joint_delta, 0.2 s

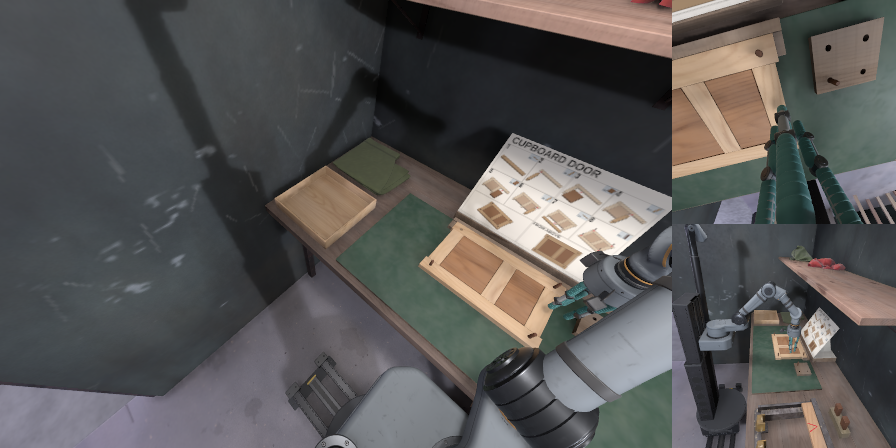R joints -10 22 35 101 -13 51 -55, 585 -52 916, 0 0 -100, 48 -87 0, 29. Torso joints 764. Base. Camera -8 221 1589, 43 43 -80, 71 -71 0

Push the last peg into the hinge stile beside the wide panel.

R550493539442492519454500
